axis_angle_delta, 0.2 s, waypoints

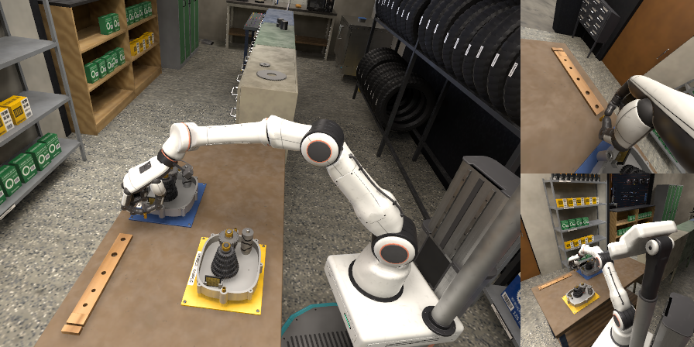R 783 -253 98, 5 1 -100, 97 24 5, 0, tips 24 53 155, 26 76 157, 10 64 89, -15 61 80, -31 59 72. Base. Camera 606 575 839, -18 -80 -57, -98 16 10

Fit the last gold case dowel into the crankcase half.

position: -2.5 -4.5 0.1; rotation: 0.07 0.09 0.99 5.8; gripper: 0.0; thumb: 0.1 0.8 -0.4; index: 0.1 -0.8 -0.4; middle: 0.0 0.0 0.0; ring: 0.0 0.0 0.0; little: 0.1 0.0 0.0
base: 0.0 0.0 0.0
